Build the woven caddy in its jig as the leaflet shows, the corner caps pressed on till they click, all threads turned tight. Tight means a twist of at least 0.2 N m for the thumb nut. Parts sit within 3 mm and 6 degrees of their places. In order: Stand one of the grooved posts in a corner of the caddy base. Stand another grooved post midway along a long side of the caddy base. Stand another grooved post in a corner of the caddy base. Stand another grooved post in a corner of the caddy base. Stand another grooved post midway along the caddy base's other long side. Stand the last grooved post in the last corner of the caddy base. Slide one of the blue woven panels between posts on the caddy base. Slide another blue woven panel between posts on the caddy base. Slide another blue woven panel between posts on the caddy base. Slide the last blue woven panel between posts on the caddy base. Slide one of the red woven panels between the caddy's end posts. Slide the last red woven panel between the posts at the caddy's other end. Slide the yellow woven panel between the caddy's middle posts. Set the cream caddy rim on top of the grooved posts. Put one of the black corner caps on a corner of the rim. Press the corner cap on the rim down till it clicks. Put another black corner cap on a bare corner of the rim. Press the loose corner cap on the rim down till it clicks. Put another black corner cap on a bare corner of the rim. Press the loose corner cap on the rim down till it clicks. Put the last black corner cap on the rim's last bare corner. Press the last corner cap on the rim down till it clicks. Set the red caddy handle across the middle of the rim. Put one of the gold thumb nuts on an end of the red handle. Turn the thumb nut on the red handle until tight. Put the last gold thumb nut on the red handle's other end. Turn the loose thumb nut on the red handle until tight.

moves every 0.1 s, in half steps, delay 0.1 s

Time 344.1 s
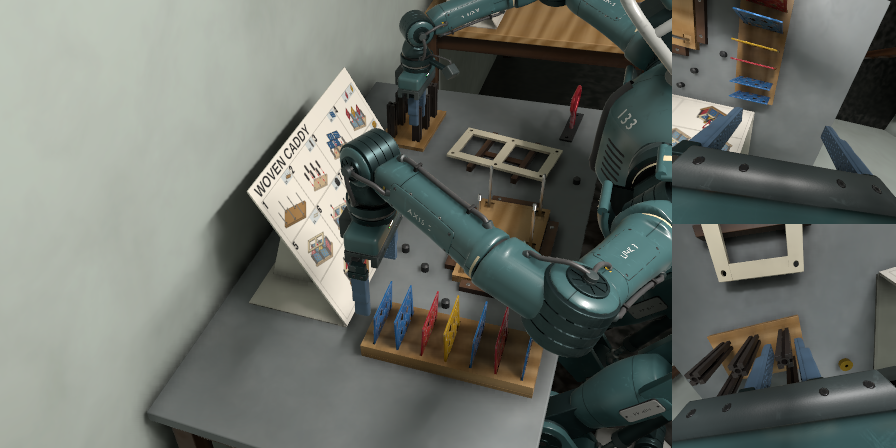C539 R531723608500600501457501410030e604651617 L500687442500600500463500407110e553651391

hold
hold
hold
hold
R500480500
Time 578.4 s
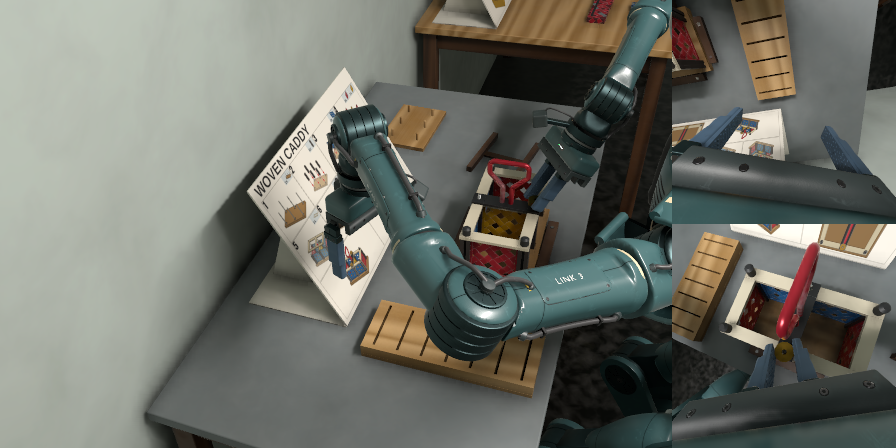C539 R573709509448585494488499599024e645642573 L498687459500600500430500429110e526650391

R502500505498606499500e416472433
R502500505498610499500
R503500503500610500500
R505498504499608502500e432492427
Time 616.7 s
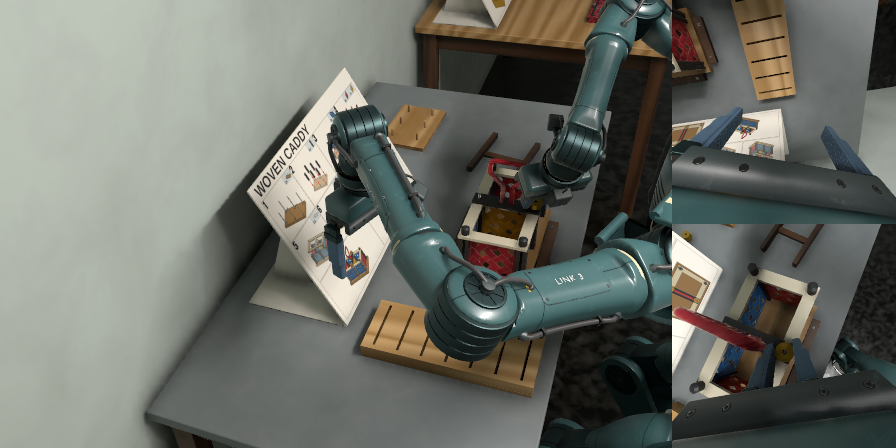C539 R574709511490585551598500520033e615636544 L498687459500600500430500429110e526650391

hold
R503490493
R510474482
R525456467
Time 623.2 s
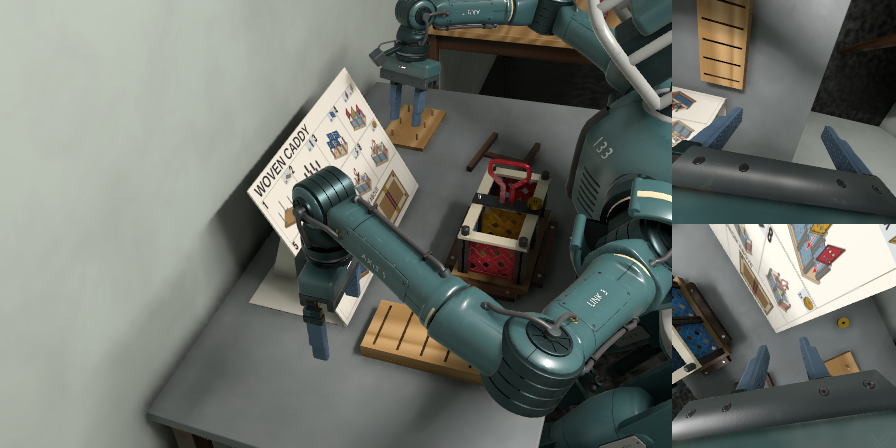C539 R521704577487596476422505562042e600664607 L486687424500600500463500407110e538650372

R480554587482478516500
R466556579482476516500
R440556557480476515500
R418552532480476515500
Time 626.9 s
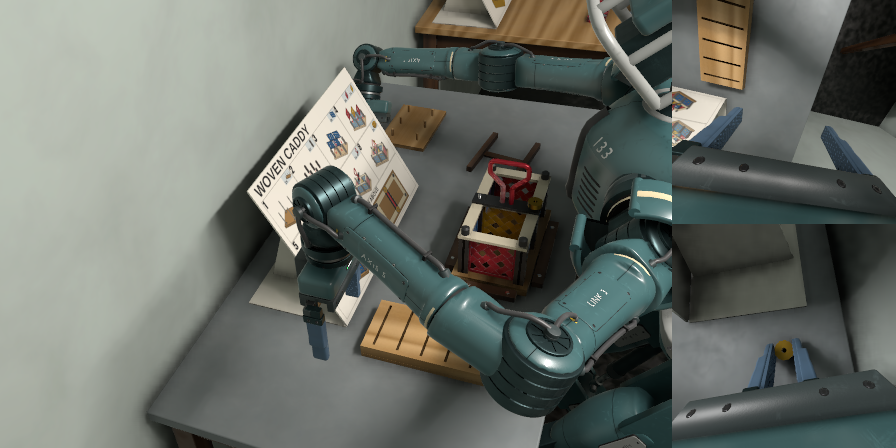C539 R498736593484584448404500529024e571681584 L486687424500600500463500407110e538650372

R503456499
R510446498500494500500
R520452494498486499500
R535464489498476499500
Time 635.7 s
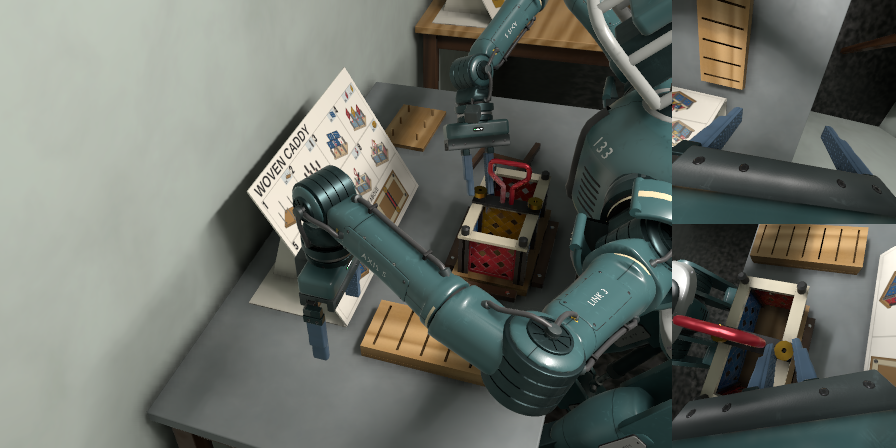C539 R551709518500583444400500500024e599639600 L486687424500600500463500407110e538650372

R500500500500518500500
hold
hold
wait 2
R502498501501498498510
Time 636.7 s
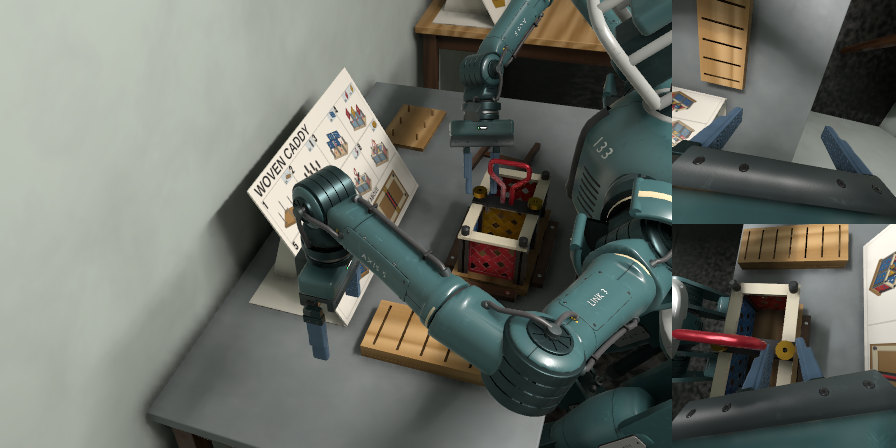C539 R552708518498583444400500504033e600638600 L486687423500600500463500407110e538650372

R503500499500418500500
R504500500500400500500e417528464
R504502502500392500500
R504500502500388500500e411514435
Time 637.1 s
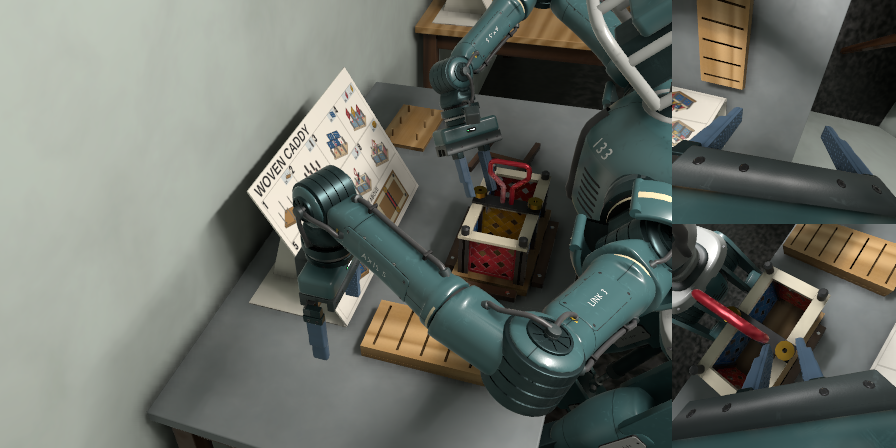C539 R552708518530583453416500446033e585644594 L486687424500600500463500407110e538650372

R503502503500388500500
R505500504499388502500e426508424
R502502505500388500500
R501500507500388500500e448498425
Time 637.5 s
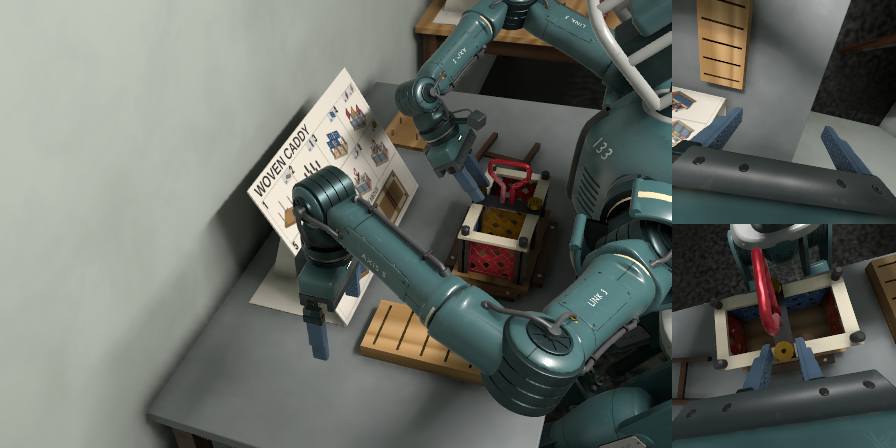C539 R553709519553583483470500404033e572646582 L486687424500600500463500407110e538650372

R500502504500388500500
R500500504499394502500
R498502504500404500500e480492452
R498500504502428501500
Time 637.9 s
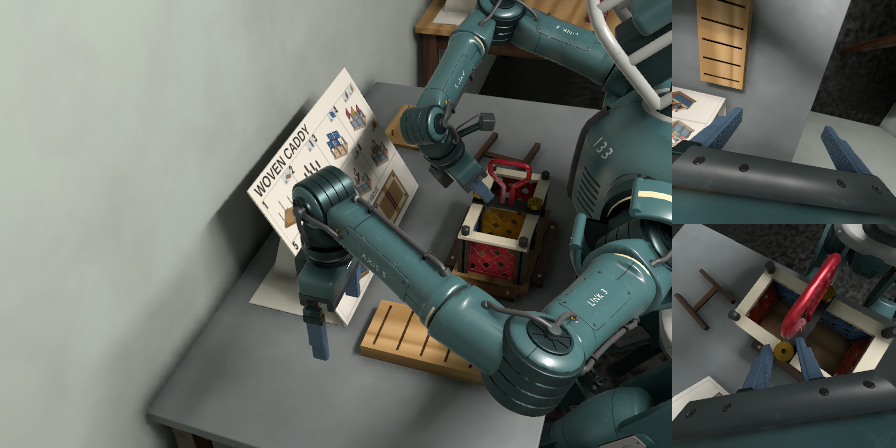C539 R553709520549583526547500412033e563647568 L486687423500600500463500407110e538650372

R499500502502454501500
R499500502500490500500
R500500500498524499490
R501500498498560499500
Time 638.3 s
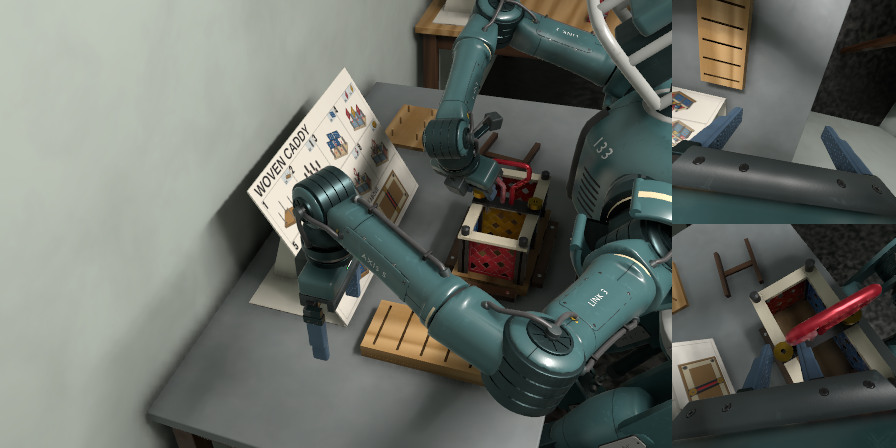C539 R552709520538583541573500432032e562645565 L486687423500600500463500407110e538650372

R502500496500584500500e516504538
R502500496500600500500
R502500496500608500500e536502563
R502500496500612500500
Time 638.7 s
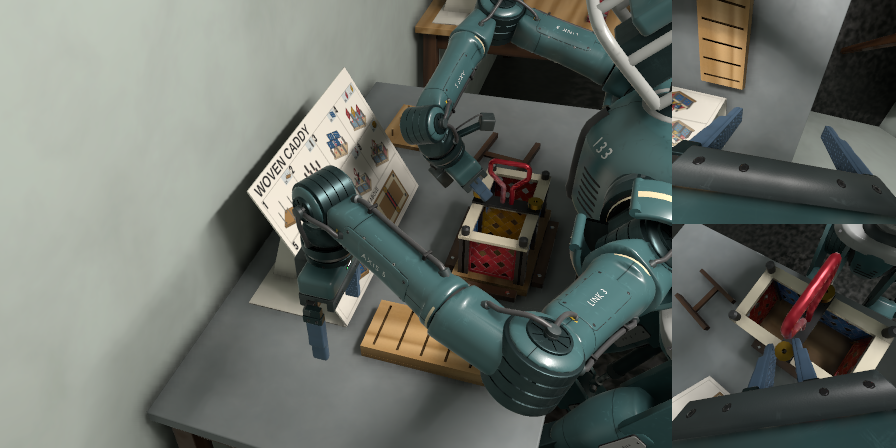C539 R553709520553583517530500405024e565646571 L486687424500600500463500407110e538650372

R500500496500612500500e559494576
R500498496500612500500
R497498497501612498500e579486574
R496498498501612498500
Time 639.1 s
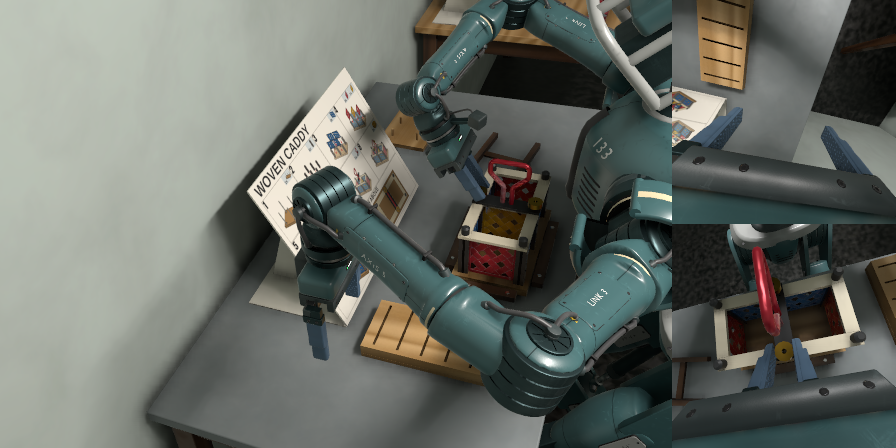C539 R552709519549583473452500412024e576646587 L486687424500600500463500407110e538650372

R496498498500610500500
R496498498502604501500e587470545
R497498501501594498500
R497498501501574498500
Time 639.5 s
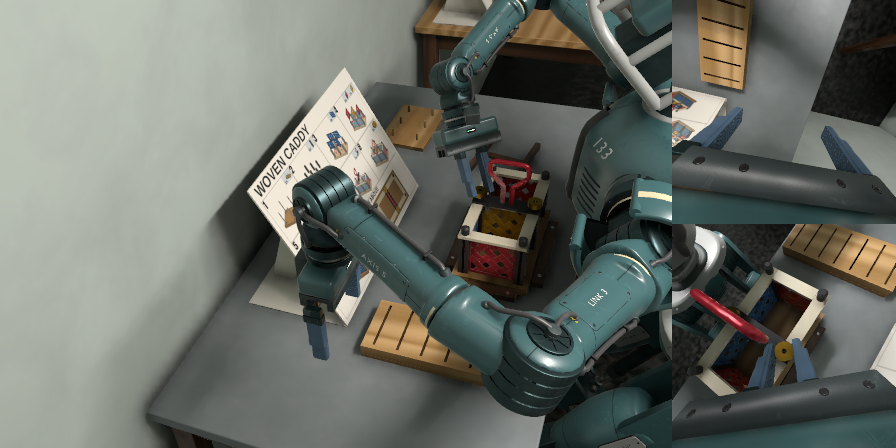C539 R552709518511583445402500480024e598640600 L486687424500600500463500407110e538650372

R499498502500550500500
R500498500500524500500e519476497
R502498501
R502498501502500501500
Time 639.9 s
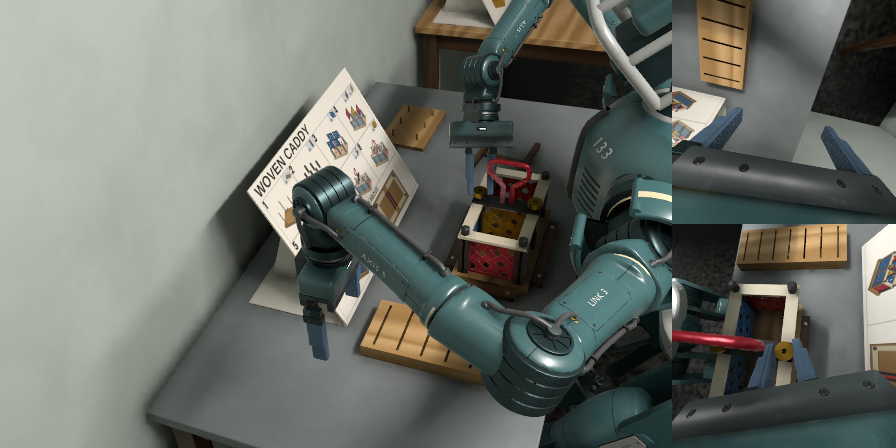C539 R551709518494583444401500511024e602637601 L486687423500600500463500407110e538650372

hold
hold
R502498501500484500500
R504498502500464500509
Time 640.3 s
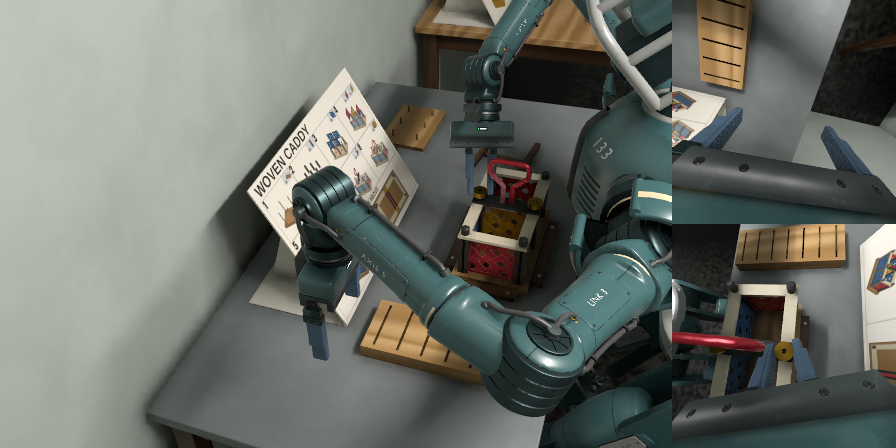C539 R551709518493583444401500512024e602636600 L486687423500600500463500407110e538650372

R504500502500438500500
R504500502500416500500
R504500502500400500500e416528461
R504500502500392500500
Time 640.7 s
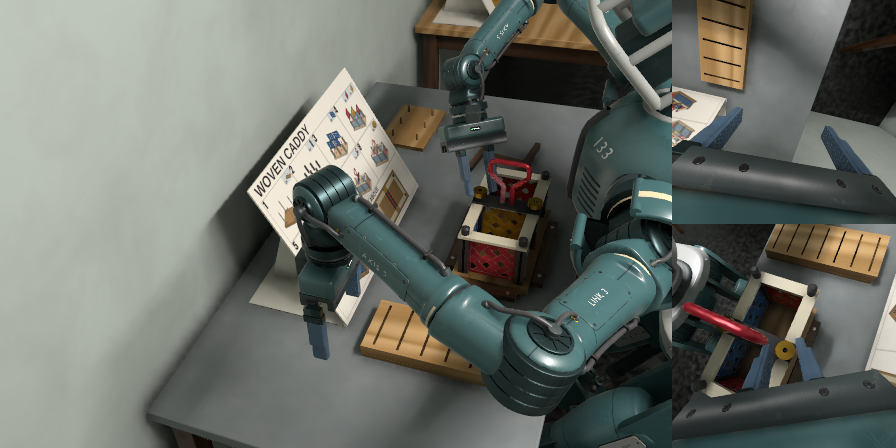C539 R552708518521583448407500463033e590644597 L486687424500600500463500407110e538650372

R504500502500388500500e409516434
R503502503500388500500
R503502503500388500500e425506422
R504502506502388501500
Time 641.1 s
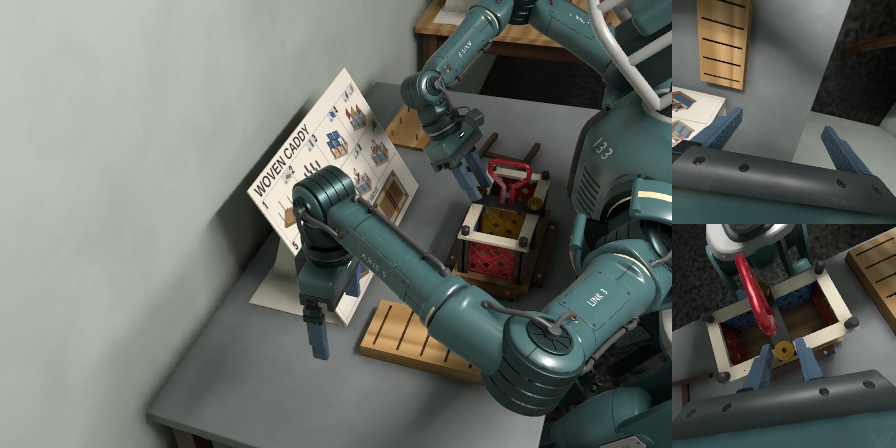C539 R552709519552583478461500408033e572647582 L486687424500600500463500407110e538650372

R502500505501388503500e448498425
R500500504499388502500
R500502504500394500500e469494441
R498502504500404500500
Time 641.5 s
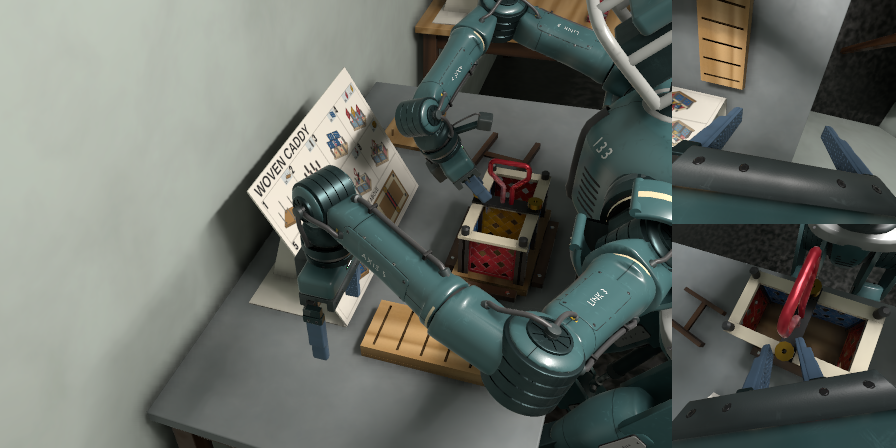C539 R553708520553583517530500405033e565647571 L486687424500600500463500407110e538650372

R497500503500426500500
R499500502500452500500
R499500502500492500500
R500500500500526500490e505498509
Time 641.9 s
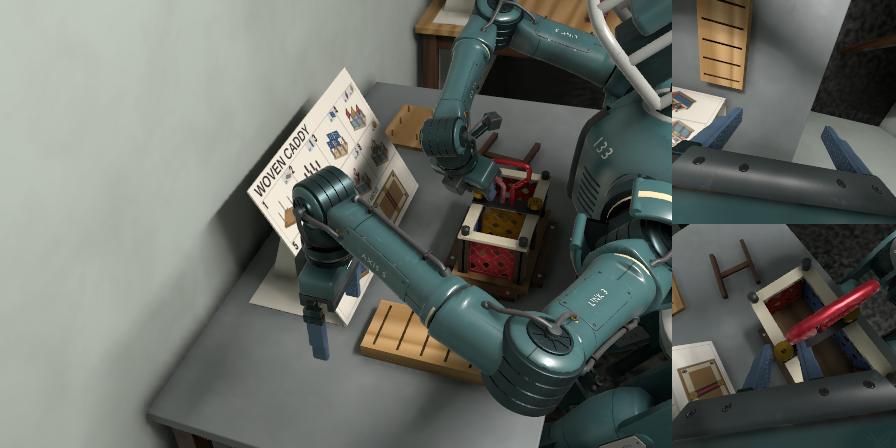C539 R552709520537583542575500434033e562646564 L486687423500600500463500407110e538650372

R503500499500560500500
R503500497500584500500e517502536
R502500496498600499500
R502498496500608500500e536502563
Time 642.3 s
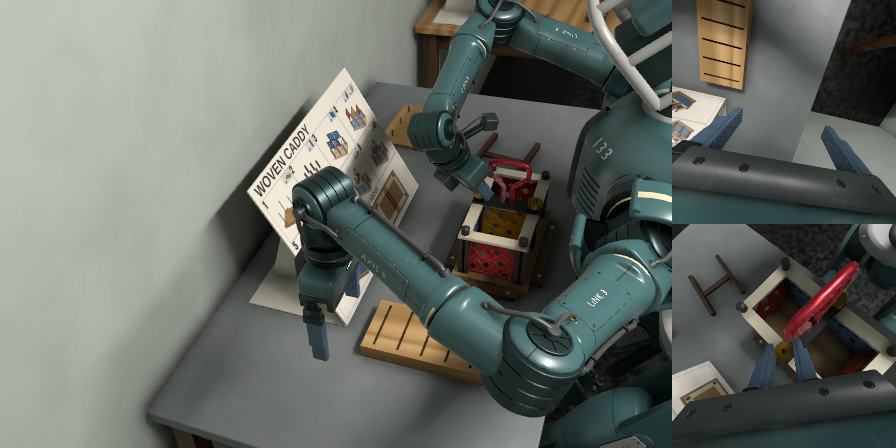C539 R553709520551583522539500408024e565647571 L486687424500600500463500407110e538650372

R500498496500612500500
R500498496501612498500e557494575
R500498496501612498500
R497498497500612500500e579486574
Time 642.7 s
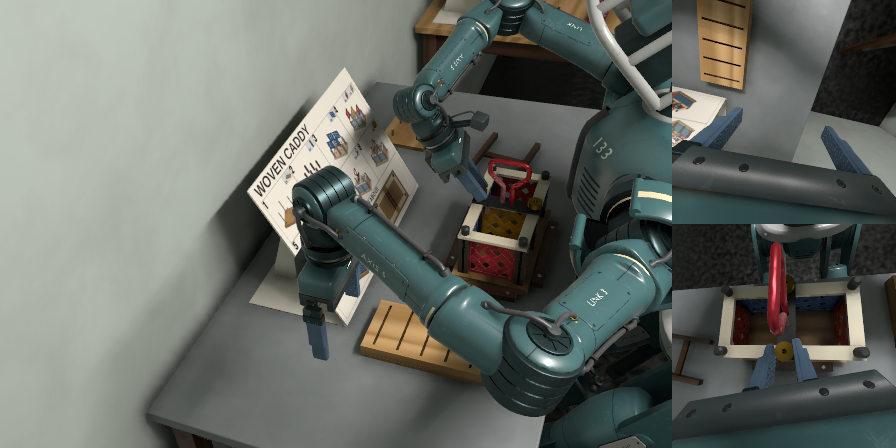C539 R553709519553583484471500404024e572647583 L486687424500600500463500407110e538650372

R496498498500612500500
R496498498500610500500
R496498500501604498500e587472545
R497498501500596500500
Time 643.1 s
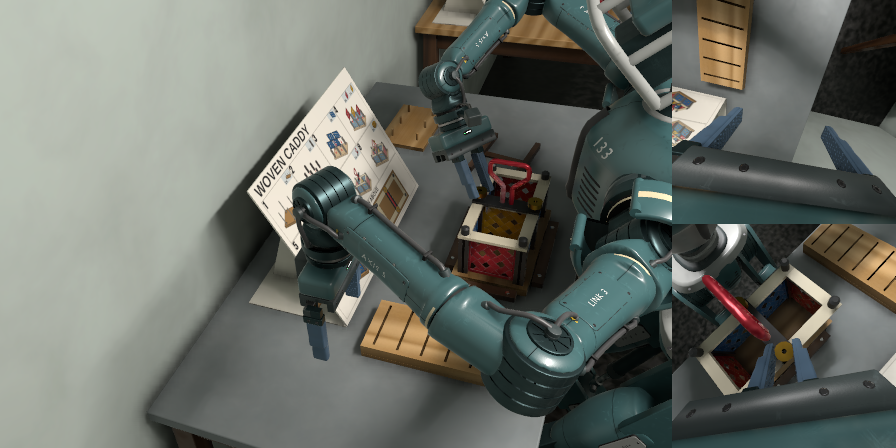C539 R552709518521583448407500463024e594643599 L486687424500600500463500407110e538650372

R497498501500574500500
R499498502500546500500
R502498501503508499500
R502498501503474499509
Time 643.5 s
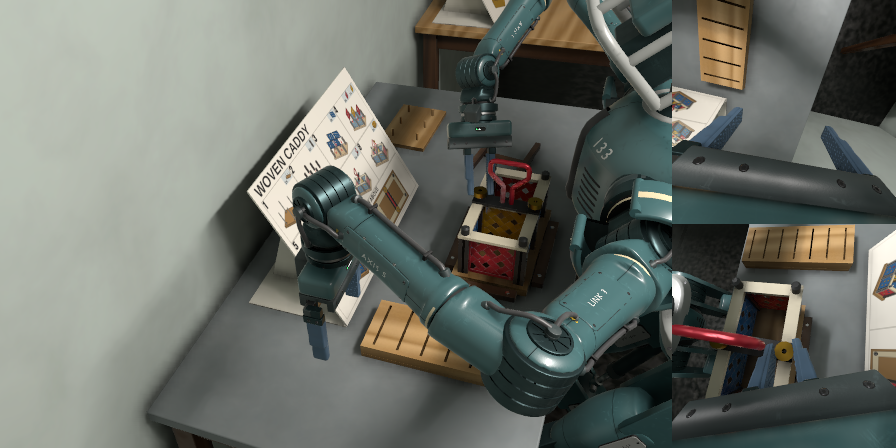C539 R551709518495583444400500508024e602639601 L486687423500600500463500407110e538650372

R504498502502440501500e456522490
R504500502500416500500
R504502500500400500500e416528461
R504502502500390500500
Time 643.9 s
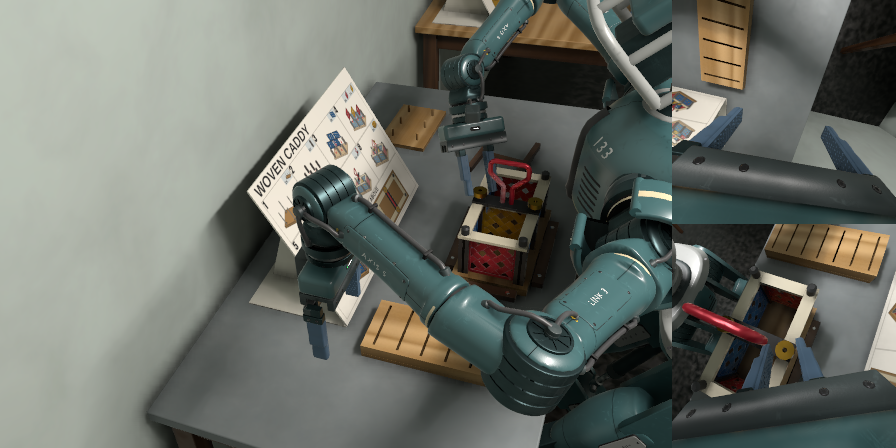C539 R552708518516583447404500472033e594642599 L486687424500600500463500407110e538650372

R506500502499388502500e411516435
R505500504500388500500
R504500506500388500500e425506422
R502502505500388500500
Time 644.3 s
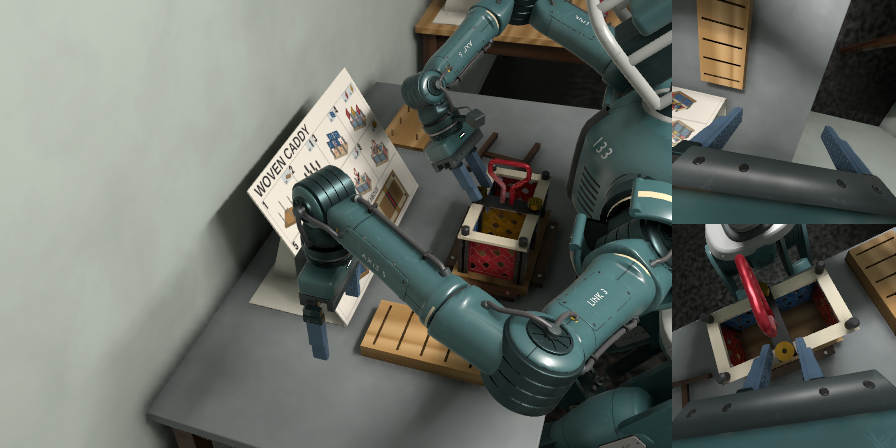C539 R553709519549583473452500412033e576646587 L486687424500600500463500407110e538650372

R500502504500388500500e448500425
R500500504500388500500
R500500504501394503500e469494441
R498500504499404502500
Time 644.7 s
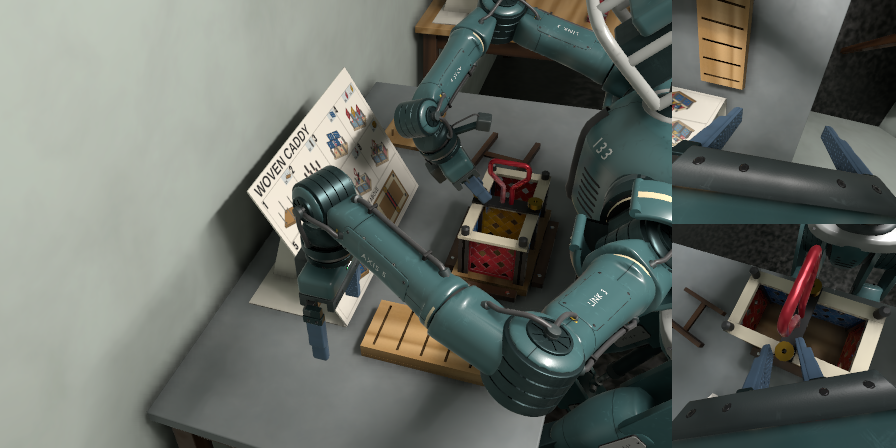C539 R553709520554583517530500405033e565647571 L486687424500600500463500407110e538650372

R497500503500426500500e488490467
R499500502500450500500
R499500502500476500500
R499500502500492500500
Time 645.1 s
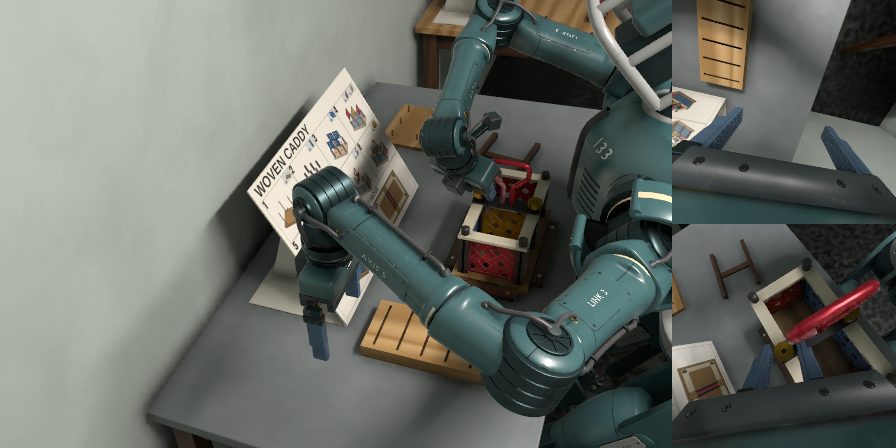C539 R552709520536583542575500434033e562646564 L486687423500600500463500407110e538650372

hold
hold
R503502499500518500500
R503502497500538500490
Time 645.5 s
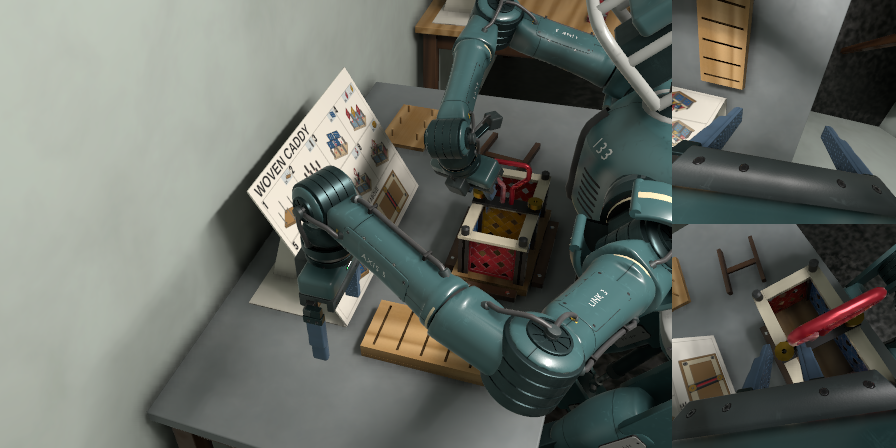C539 R552709520535583544578500437033e562646564 L486687424500600500463500407110e538650372

R501502498498564499500
R502500496498584499500e516504538
R502500494500600500500
R500500496500608500500e535500561
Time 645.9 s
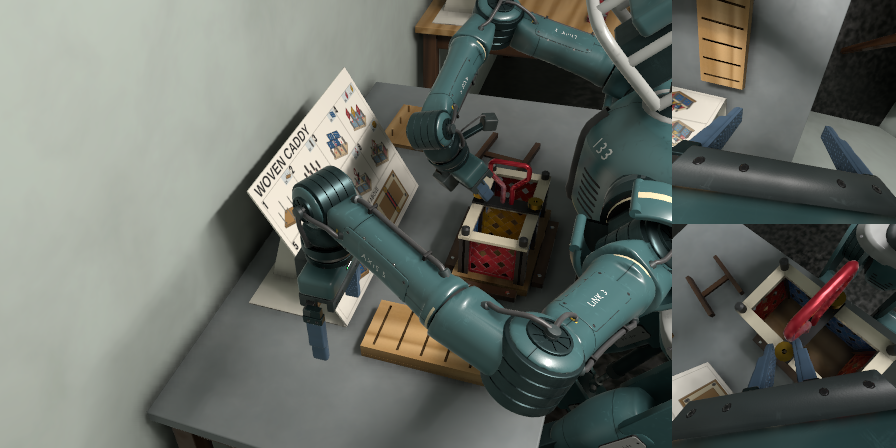C539 R553709520550583525546500411024e563647569 L486687424500600500463500407110e538650372

R500500496500610500500
R500498496500610500500e559496576
R497498497501612498500
R497498497501612498500e579488574
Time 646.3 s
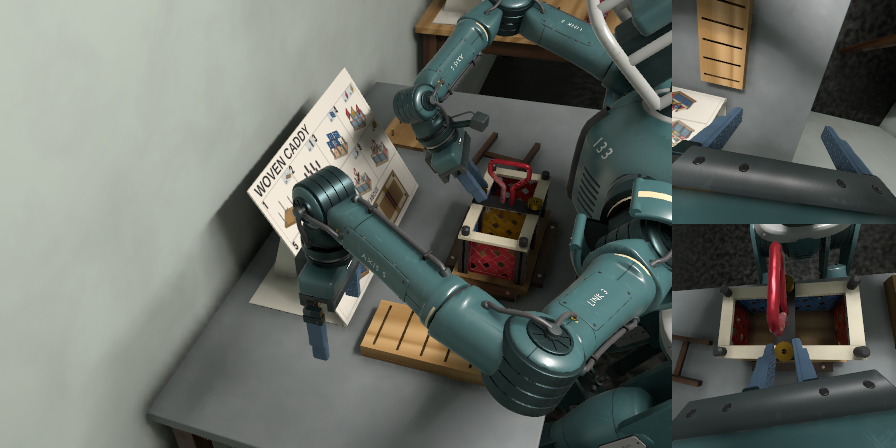C539 R553709519551583478461500408024e576647587 L486687423500600500463500407110e538650372

R496498498500612500500
R496498498502610501500e592476560
R496498500500604500500
R496498500500594500500e579464530
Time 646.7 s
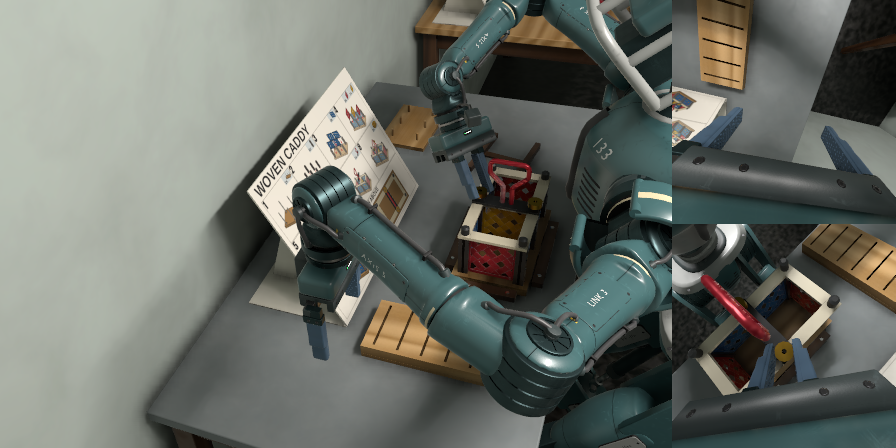C539 R552709518525583450410500455024e590645597 L486687424500600500463500407110e538650372

R497498501500574500500
R499498502500546500500
R502498501500508500500
R502498501502474501509
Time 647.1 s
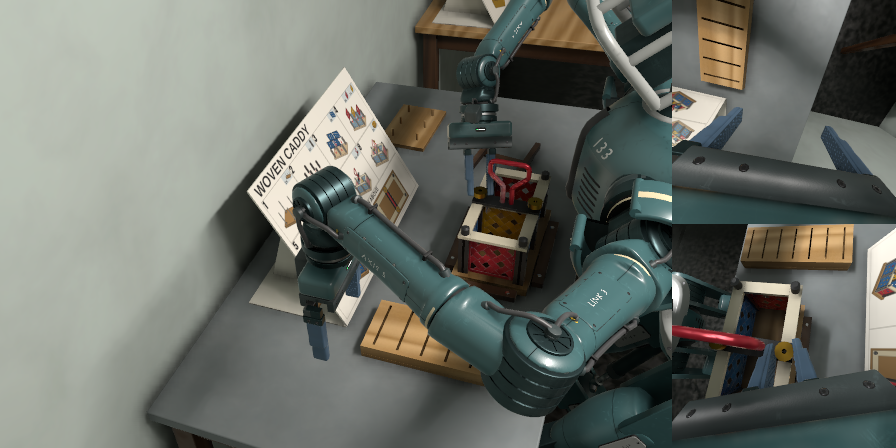C539 R551709518495582443400500509024e602639601 L486687423500600500463500407110e538650372

R504500502503440499500
R504500502502416501500e433528478
R504500500500400500500
R504500500500392500500e411520448
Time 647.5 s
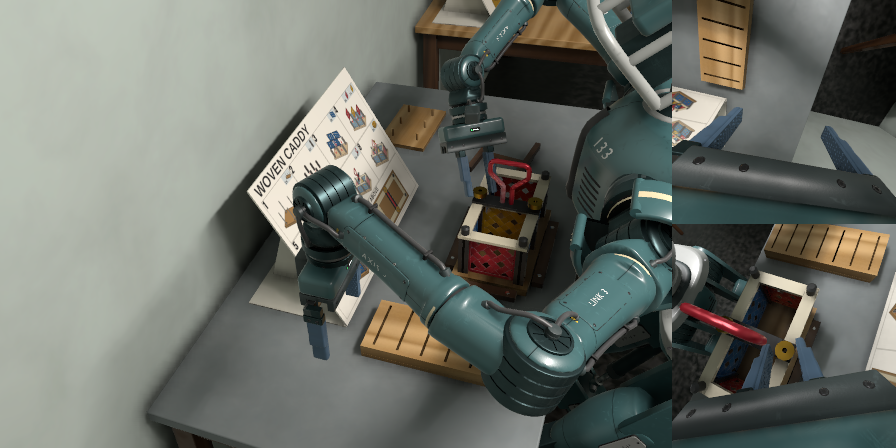C539 R552709518515583446404500473033e594643599 L486687424500600500463500407110e538650372

R506502502500388500500
R505502504500386500500e415512426
R503500503500386500500
R502500505500388500500e436502422
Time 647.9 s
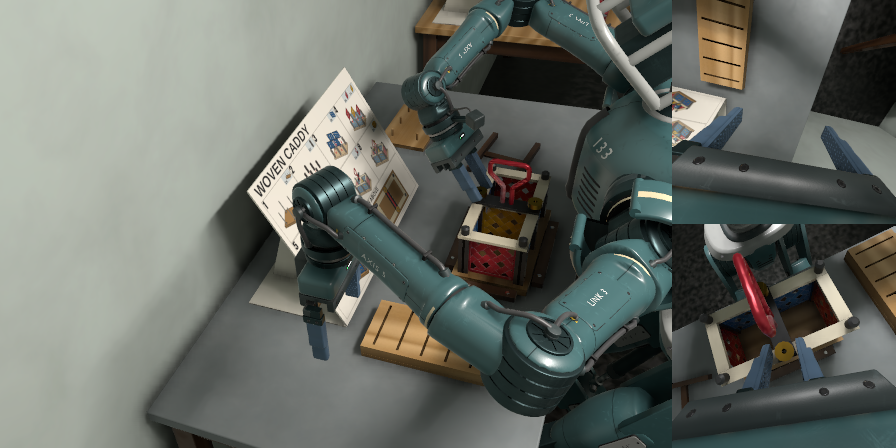C539 R552709519549583473452500413033e576647587 L486687424500600500463500407110e538650372

R502502505500388500500
R499500506499390502500e459494430
R500500504499394502500
R498500504502404501500
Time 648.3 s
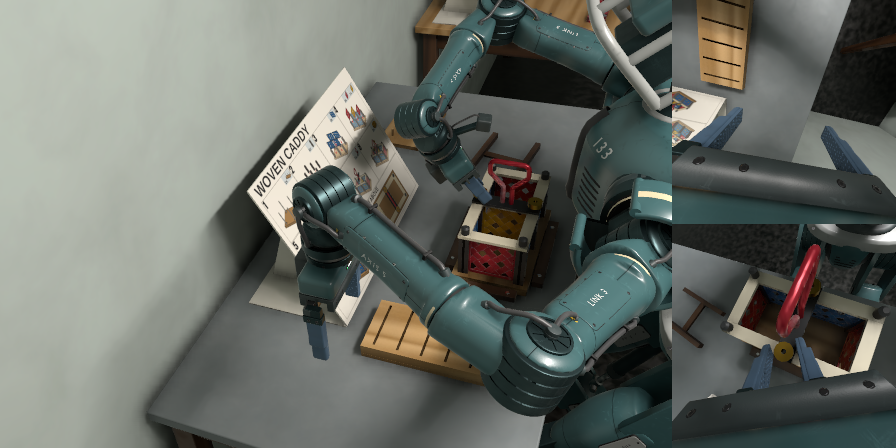C539 R552709520552583521538500408033e563647569 L486687424500600500463500407110e538650372

R498502504502426501500
R499500502500454500500e495492482
R499500502498490499500
R500500500500526500490
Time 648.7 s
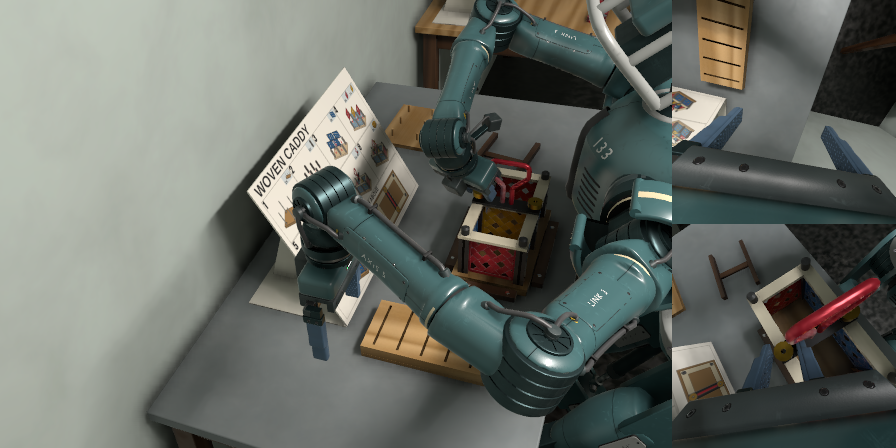C539 R552709520537583542574500433033e561647564 L486687423500600500463500407110e538650372

R501502498500560500500
R503500497500584500500e516506538
R502500494498600499500
R502500494500608500500e537500564
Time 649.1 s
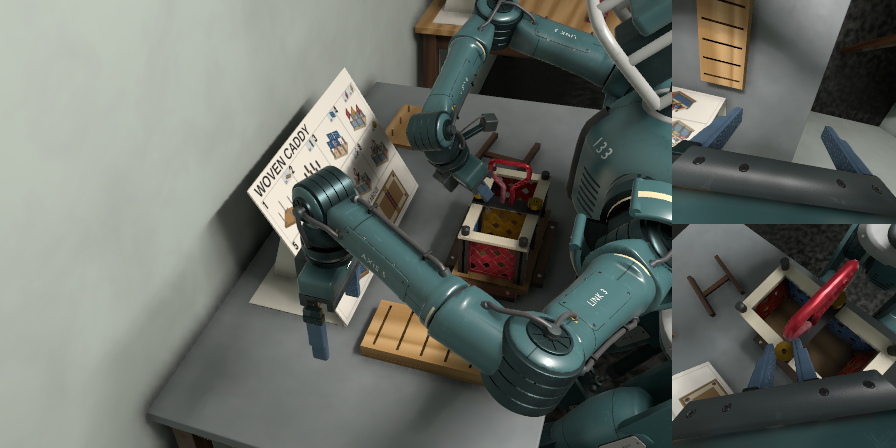C539 R553709520552583521538500408024e565648572 L486687424500600500463500407110e538650372

R500498496500612500500
R500498496500612500500e559494576
R497498497500612500500
R497498497501612498500e579488574
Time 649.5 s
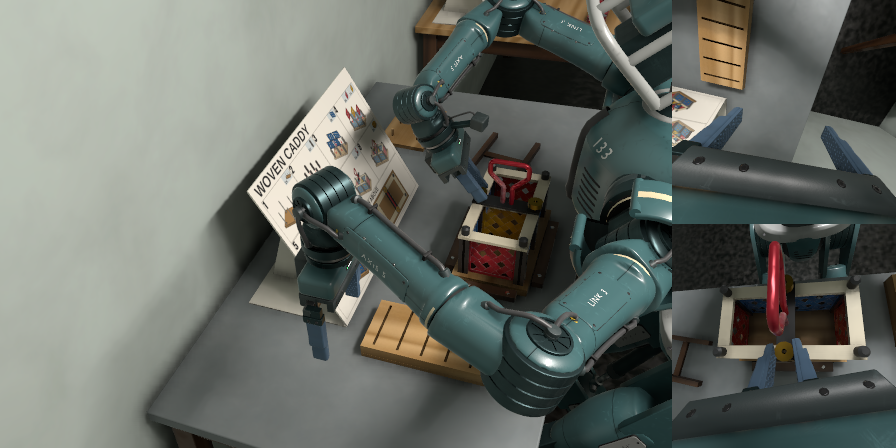C539 R553709519553583483470500405024e572648583 L486687424500600500463500407110e538650372

R496498498500612500500
R496498498500610500500e592478560
R496498498500604500500
R496498500501594498500
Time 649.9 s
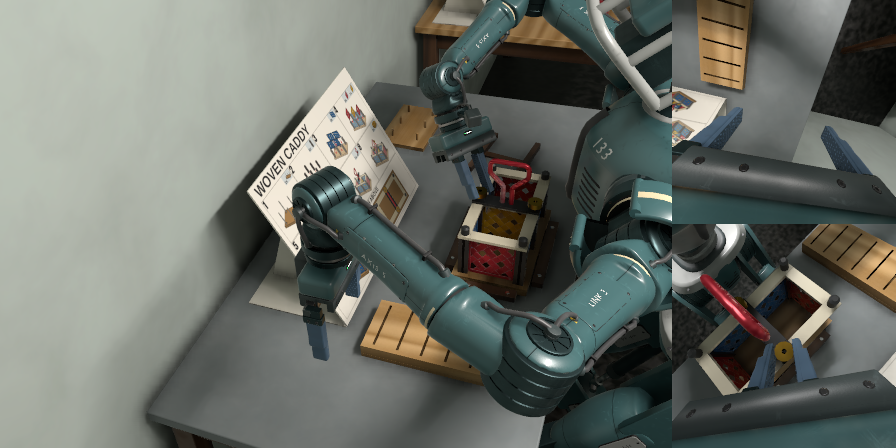C539 R552709518525583450410500455024e590645597 L486687424500600500463500407110e538650372

R497498501500572500500e556464511
R499498502500550500500
R499498502500526500500
R502498501
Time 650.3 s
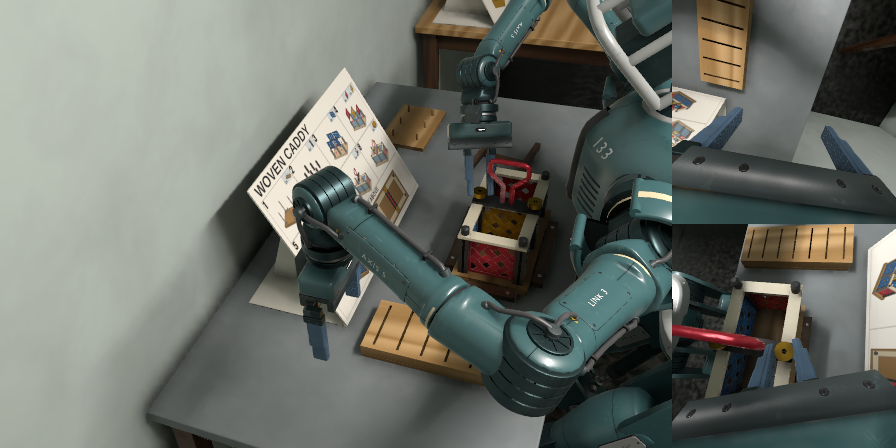C539 R551709518495583444400500508024e602639601 L486687423500600500463500407110e538650372

hold
R502498501
R502498501502496501500
R502498501502482501500
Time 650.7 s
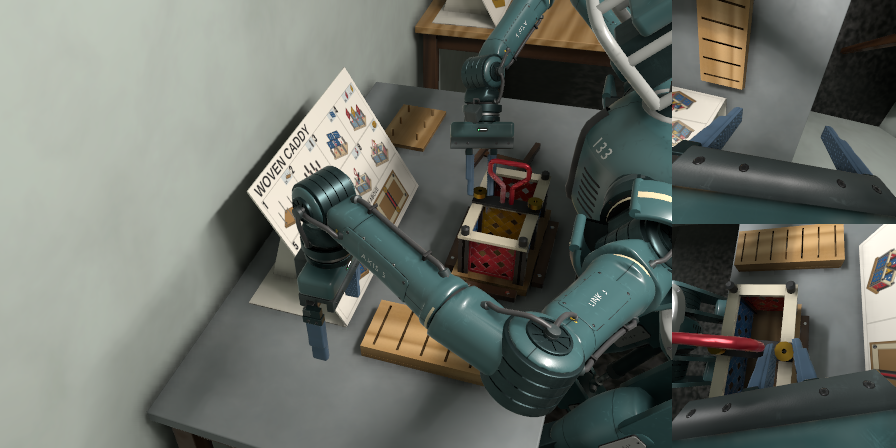C539 R551709518493583444401500512024e603638601 L486687423500600500463500407110e538650372

R502498501500466500509
R504500502501440498500
R504500502500416500500
R504500500500400500500e416526461
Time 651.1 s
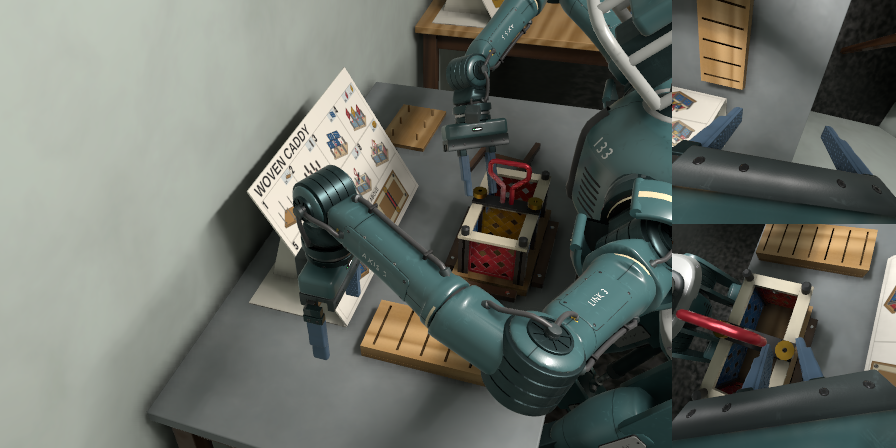C539 R552709518511583445402500481033e598642601 L486687424500600500463500407110e538650372

R504500502500392500500
R504500502500388500500e409514434
R503502503500386500500
R505502504500388500500e425506422
